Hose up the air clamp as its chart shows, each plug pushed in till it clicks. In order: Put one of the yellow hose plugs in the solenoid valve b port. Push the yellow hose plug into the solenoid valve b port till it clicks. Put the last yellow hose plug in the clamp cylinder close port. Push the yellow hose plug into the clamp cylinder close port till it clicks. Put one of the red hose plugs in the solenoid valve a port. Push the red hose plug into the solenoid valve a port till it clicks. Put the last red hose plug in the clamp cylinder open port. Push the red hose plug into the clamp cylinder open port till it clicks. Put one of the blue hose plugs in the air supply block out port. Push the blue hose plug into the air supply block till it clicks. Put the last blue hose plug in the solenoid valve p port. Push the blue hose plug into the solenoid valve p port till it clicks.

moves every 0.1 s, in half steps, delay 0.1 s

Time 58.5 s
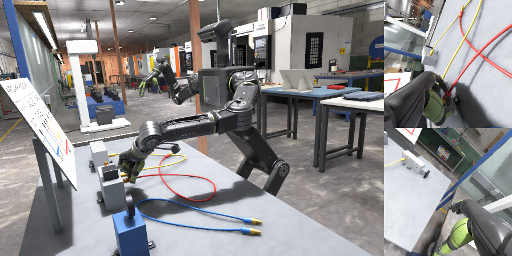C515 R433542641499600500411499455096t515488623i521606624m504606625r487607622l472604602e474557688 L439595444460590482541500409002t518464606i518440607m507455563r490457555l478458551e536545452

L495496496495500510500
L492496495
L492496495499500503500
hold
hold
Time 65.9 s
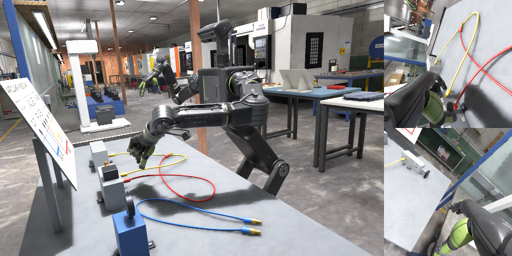C515 R433542641499600500411499455096t515488623i521606624m504606625r487607622l472604602e474557688 L451581452454588485530500405022t516479607i516427609m506457574r490459565l478461560e550540448

L582472556501548502500t499510507i499488510
L587484560501550502500t499510511i500493511e549488496
L590494560500552500500t499511512
L591498562500552500500i500495505
L591500562502552499500i500497502
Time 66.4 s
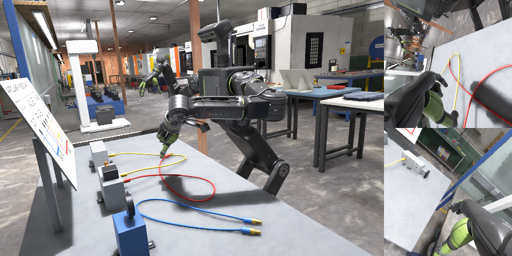C515 R433542641499600500411499455096t515488623i521606624m504606625r487607622l472604602e474557688 L474577468451587506484498401045t515495623i515413623m506457574r490459566l478461560e564538447

L590500560503552501500
L587500560503550501500
L580500555502546499500
L561500540502536499500
L540500527502524499500
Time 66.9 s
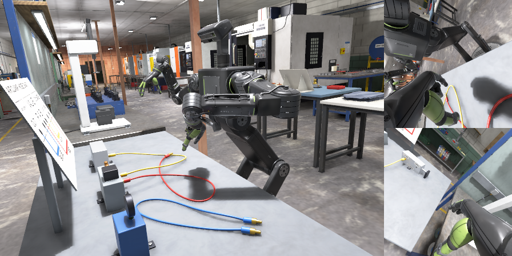C515 R433542641499600500411499455096t515488623i521606624m504606625r487607622l472604602e474557688 L496577483458587527445499417046t515495623i515411624m506457574r490459566l478461560e573536447

L520500514502512499500
hold
hold
hold
hold
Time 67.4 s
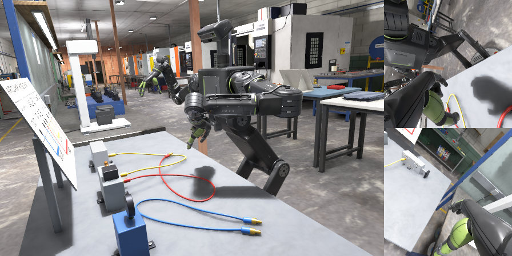C515 R433542641499600500411499455096t515488623i521606624m504606625r487607622l472604602e474557688 L498578485460587529440499420046t515495623i515411624m506457574r490459566l478461560e573536448

hold
B500501498
B499503491
B498505480
B496508470
B495512461
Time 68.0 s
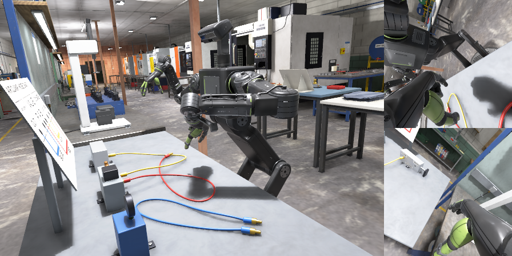C515 R438542646500600500408500460096t515488623i521606624m504606625r487607622l472604602e482557690 L495578486461587531436500423046t515495623i515411624m506457574r490459566l478461560e568536445

B495515452
B494517444
B493518437
B493520431
B493522426
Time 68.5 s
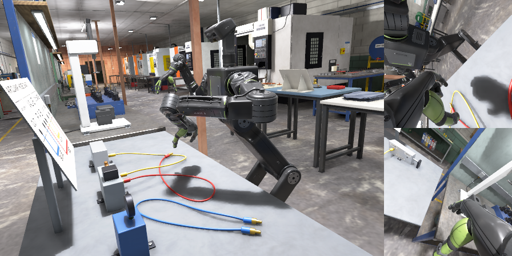C515 R462542660499600500402499481096t515488623i521606624m504606625r487607622l472604602e514557694 L483577492469587539421499439046t515495623i515411624m506457574r490459566l478461560e545536435

B493523423
B492523421
B492523420
B492523421
B492523423
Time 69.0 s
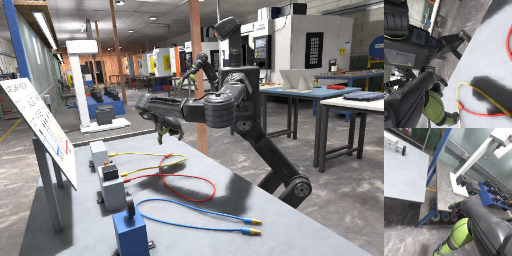C515 R498542670499600500401499511096t515488623i521606624m504606625r487607622l472604602e558557687 L469577504482587547406499465046t515495623i515411624m506457574r490459566l478461560e511536432

B493522427
B493520432
B494518438
B494516445
B495514453
